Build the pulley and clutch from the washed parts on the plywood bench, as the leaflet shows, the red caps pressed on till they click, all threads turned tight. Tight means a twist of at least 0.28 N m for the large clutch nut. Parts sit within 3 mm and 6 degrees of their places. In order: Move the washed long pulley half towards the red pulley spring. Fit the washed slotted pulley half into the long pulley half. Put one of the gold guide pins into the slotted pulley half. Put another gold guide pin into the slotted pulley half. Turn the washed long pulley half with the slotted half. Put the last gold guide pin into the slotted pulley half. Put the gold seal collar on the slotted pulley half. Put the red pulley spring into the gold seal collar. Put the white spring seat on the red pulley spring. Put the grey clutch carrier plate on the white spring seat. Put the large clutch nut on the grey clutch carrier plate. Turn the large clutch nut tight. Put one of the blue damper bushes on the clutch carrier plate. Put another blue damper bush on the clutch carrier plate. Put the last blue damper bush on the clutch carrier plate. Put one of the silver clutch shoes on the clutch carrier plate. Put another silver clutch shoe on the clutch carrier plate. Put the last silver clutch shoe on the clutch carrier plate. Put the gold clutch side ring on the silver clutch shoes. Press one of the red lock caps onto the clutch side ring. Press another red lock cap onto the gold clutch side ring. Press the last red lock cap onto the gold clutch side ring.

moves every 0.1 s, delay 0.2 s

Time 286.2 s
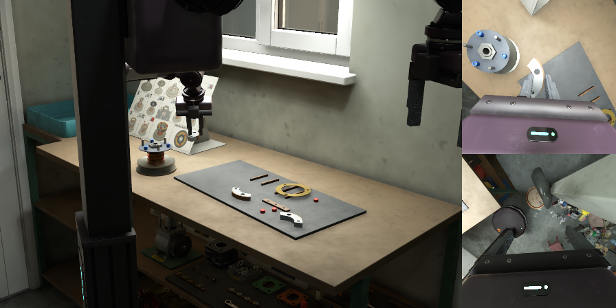C518 R578564465500600500533500406110e535447511 L466631705504594533600498491023e407565625

L464500504501525500500
L476504501501517500500
L487508500501509500500
L495512499501504500500
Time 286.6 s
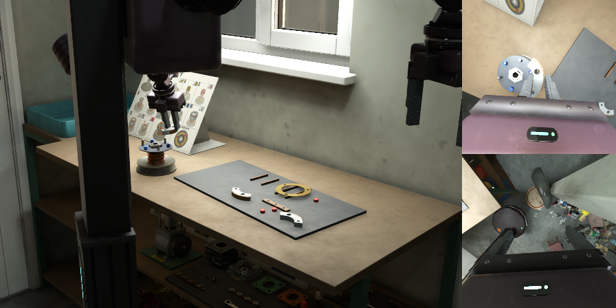C518 R578564465500600500533500406110e535447511 L448631709516594530588500453023e397555625

L497513499500502500500
L498510499500501500500
L499506499
hold
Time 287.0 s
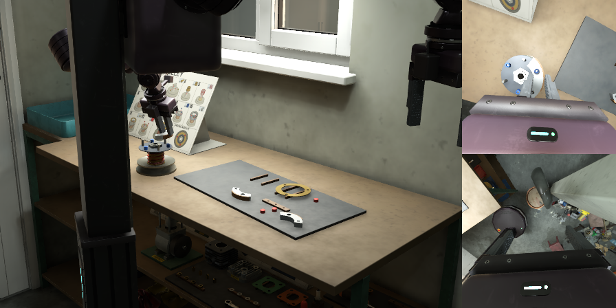C518 R578564465500600500533500406110e535447511 L446636709518594529585500447023e397555624

L499500499
hold
hold
hold
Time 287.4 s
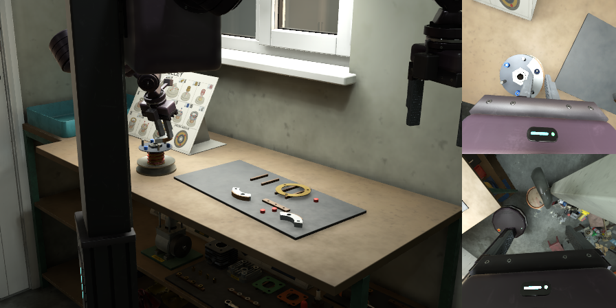C518 R578564465500600500533500406110e535447511 L446638709518594529585500447023e397555624

hold
hold
L499498498
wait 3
L500504499
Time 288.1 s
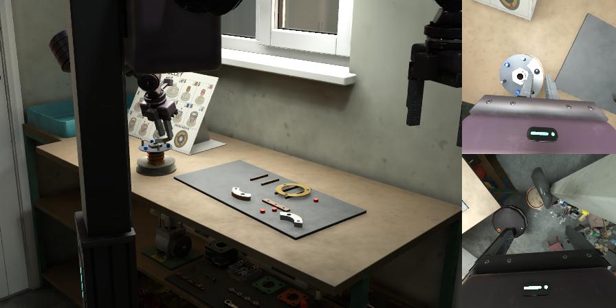C518 R578564465500600500533500406110e535447511 L446637709518594529585500447023e397555624

L500508499500501500500
L500506499
L499503499
L499501499
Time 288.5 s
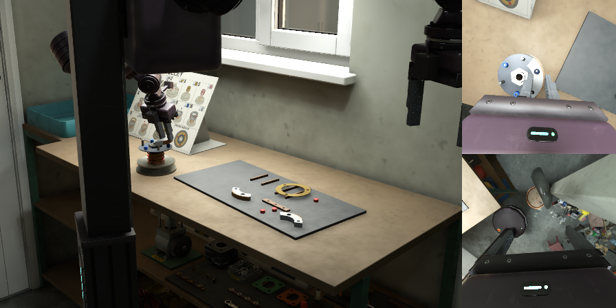C518 R578564465500600500533500406110e535447511 L446640709518594529585500447023e397556624

hold
hold
L499506499
L499513499500500500510
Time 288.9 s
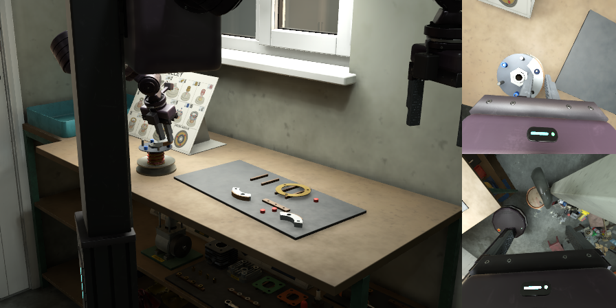C518 R578564465500600500533500406110e535447511 L446641709518594529585500447023e398556624

L500510499500500500509
hold
L499499499
hold
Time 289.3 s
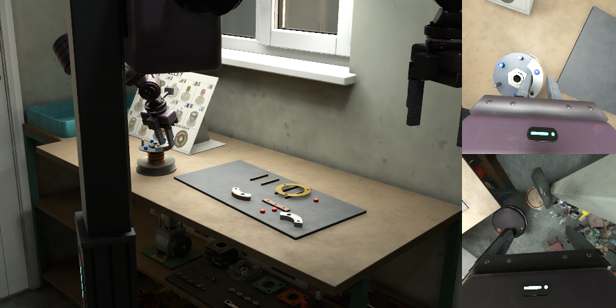C518 R578564465500600500533500406110e535447511 L446645709518594529585500447033e399557625

hold
hold
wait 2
L500483498500499500500
L501468497
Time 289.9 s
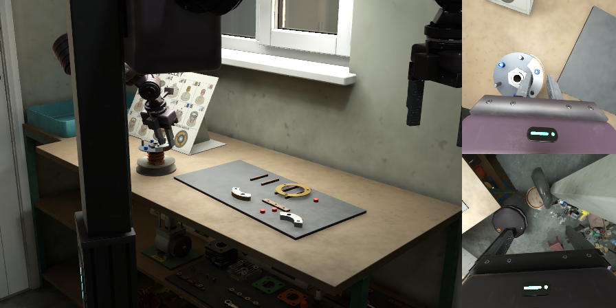C518 R578564465500600500533500406110e535447511 L446645709518594529585500447032e399557625

L502474495500498500500
L504487494499497499504
L507495492498496499500
L512499488498494500509
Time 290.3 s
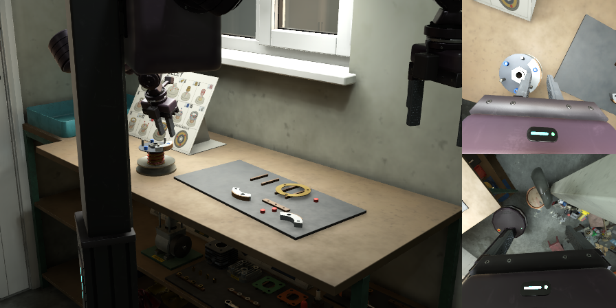C518 R578564465500600500533500406110e535447511 L447635707517594529586500450032e397555623

L520504479497489500500
L528507471496484499510
L532509466495482499500
L534509465495481500500
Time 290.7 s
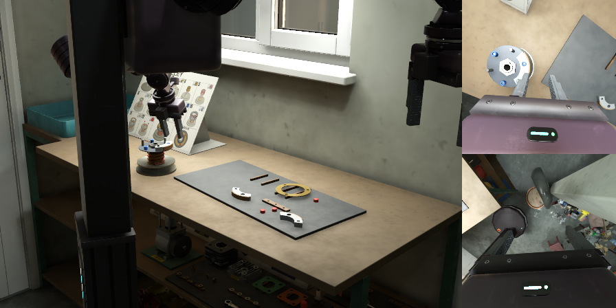C518 R578564465500600500533500406110e535447511 L456636699513595527593497464045e400560619

L534509465496481500500
L533509465496481500500
L533510465496481500500
L533510466497481500500
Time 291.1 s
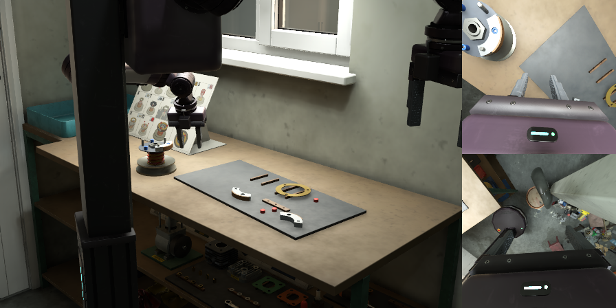C518 R578564465500600500533500406110e535447511 L471640683506597523600496493045e409568612

L533510466497481500500
L533509465497481500500
L533509465498481501500
L532510466498481501500
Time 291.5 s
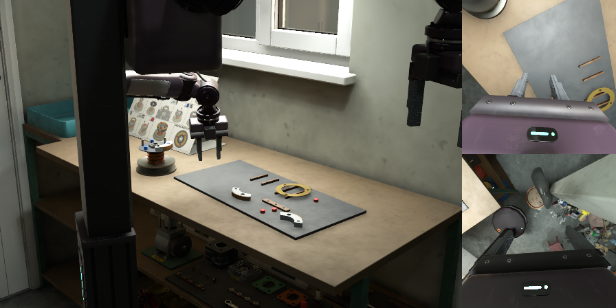C518 R578564464500600500533500406110e535447511 L486645668499598519597496523045e415572609

L532511467498482501500
L529512470499483501500
L521515478499487501500
L512517487499493500500
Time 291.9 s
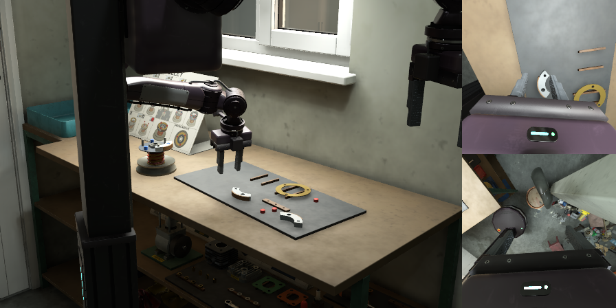C518 R578564464500600500533500406110e535447511 L500650653492598516587499549045e421575616

L506515493500497499500
L501511497500499499500
L500507499
L500504499
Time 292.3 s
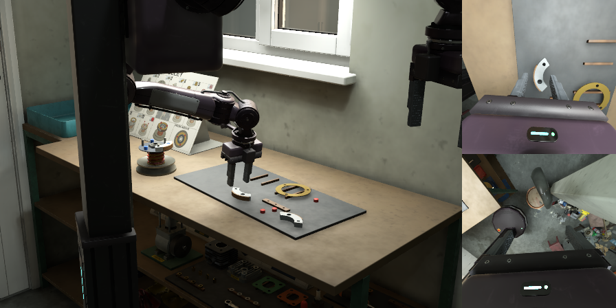C518 R578564464500600500533500406110e535447511 L504656650490598515583500556045e425577619

L500502500
hold
hold
hold
